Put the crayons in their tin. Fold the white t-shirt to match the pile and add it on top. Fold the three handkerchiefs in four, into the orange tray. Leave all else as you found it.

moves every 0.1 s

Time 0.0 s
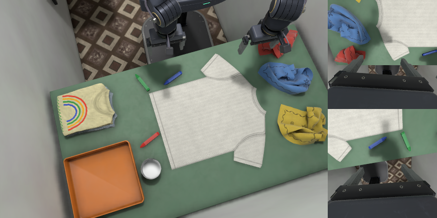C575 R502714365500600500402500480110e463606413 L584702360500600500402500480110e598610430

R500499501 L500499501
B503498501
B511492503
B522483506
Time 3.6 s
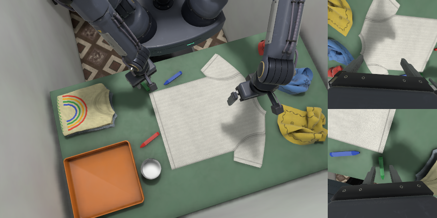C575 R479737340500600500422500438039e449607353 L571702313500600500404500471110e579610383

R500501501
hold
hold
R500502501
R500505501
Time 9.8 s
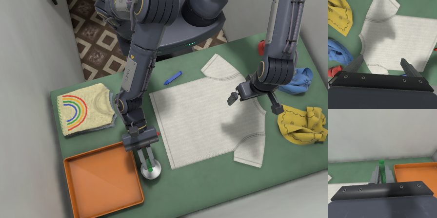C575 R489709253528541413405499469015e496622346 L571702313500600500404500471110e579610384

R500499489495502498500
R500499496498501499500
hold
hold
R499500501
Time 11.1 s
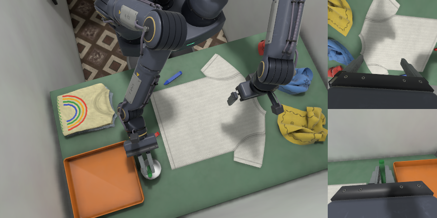C575 R488722249527538411404500470015e501636336 L571702313500600500404500471110e579610384

R498514500
R499508500
hold
R500500501
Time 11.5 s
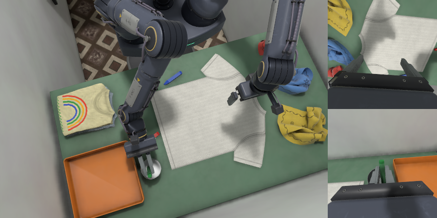C575 R487726249527538412404500470015e501639334 L571702313500600500404500471110e579610384

Re503504500
hold
hold
R499499501500500500520
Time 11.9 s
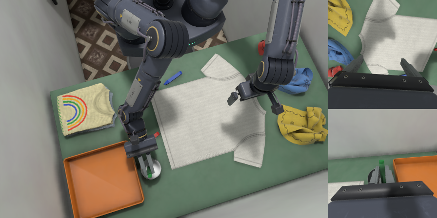C575 R487726249527538412405500470015e502640334 L571702313500600500404500471110e579610384

hold
hold
hold
hold
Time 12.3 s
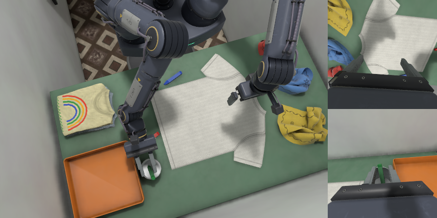C575 R487726249527538412405500470035e502640334 L571702313500600500404500471110e579610384

hold
hold
hold
hold
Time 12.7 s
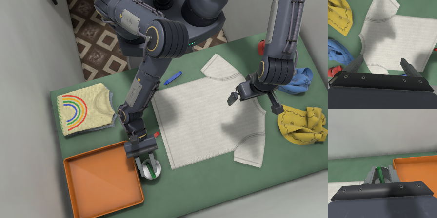C575 R487726249527538412405500470035e502640334 L571702313500600500404500471110e579610384

R500494503
R499487507
R498478513500501499500
R498472519501502499500
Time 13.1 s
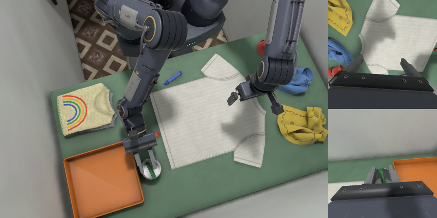C575 R487720253527538411404501471035e501635337 L571702313500600500404500471110e579610384

R500475524504504500500e498469529
R503483527508506499500e501471533
R505491530510509498500
R506497532512511498500
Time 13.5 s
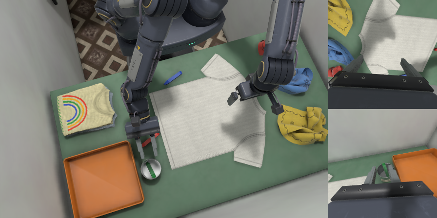C575 R488713265518549414402505482035e500621351 L571702313500600500404500471110e579610384

R507501533514511498500
R507502533514511498500
R507502533514512498500
R507502533514512498500
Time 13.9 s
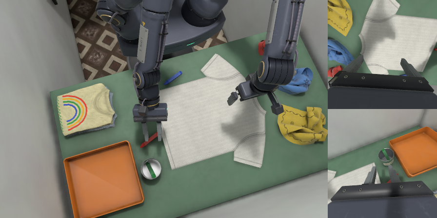C575 R491714280506565425401510501035e499613367 L571702313500600500404500471110e579610383

R507502532513512498500
R507502532513512498500
R507502533514512498500
R507502532514511498500
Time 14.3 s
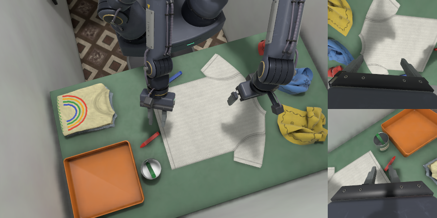C575 R494715294495579439403511521035e499609379 L571702313500600500404500471110e579610383

R507502533514511498500
R507502533514512499500
R507502533514512498500
R507502532514511498500
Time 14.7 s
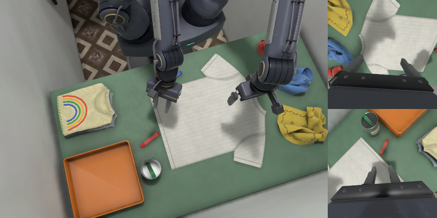C575 R498716308489590459409507540035e497607386 L571702313500600500404500471110e579610383

R506503532514511498500
R507504534513512497500e494496501
R508507535512513496500e494497500
R508511535511513495500
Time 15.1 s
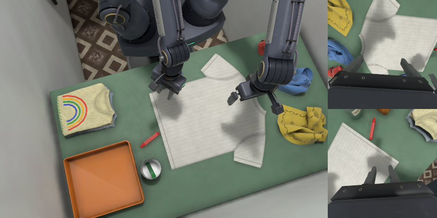C575 R501719323487597479418501557035e495605388 L571703313500600500404500471110e579610383

R509514537510513494500
R510516538508514493500
R510518537508514492500
R509520535508513493500
